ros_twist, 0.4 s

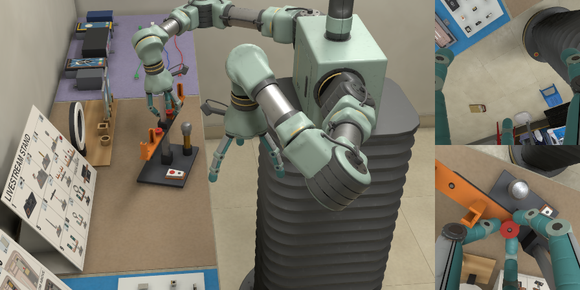R 477 -204 978, -19 1 -98, 19 98 -3, 24, tips 0 -18 145, 24 3 146, -11 13 143. L 303 350 1189, 0 0 -100, 0 -100 0, 142, tips 0 82 147, 71 -41 147, -71 -41 147. Base. Camera 433 1345 1959, -6 -81 -59, -100 8 -1

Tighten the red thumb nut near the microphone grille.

right_twist: {linear: {x: -0.001, y: 0.001, z: 0.000}, angular: {x: 0.00, y: 0.00, z: 0.00}}
right_gripper: {position: 0.030}
right_thumb: {thumb_x: 0.000, thumb_y: -0.005, thumb_z: 0.000}
right_index: {index_x: 0.004, index_y: 0.004, index_z: 0.001}
right_middle: {middle_x: -0.005, middle_y: 0.002, middle_z: 0.001}
left_twist: {linear: {x: 0.000, y: 0.001, z: 0.000}, angular: {x: 0.00, y: 0.00, z: 0.00}}
left_gripper: {position: 0.142}
left_thumb: {thumb_x: 0.000, thumb_y: 0.000, thumb_z: 0.000}
left_index: {index_x: 0.000, index_y: 0.000, index_z: 0.000}
left_middle: {middle_x: 0.000, middle_y: 0.000, middle_z: 0.000}
cmd_vel: {linear: {x: 0.000, y: 0.000}, angular: {z: 0.000}}
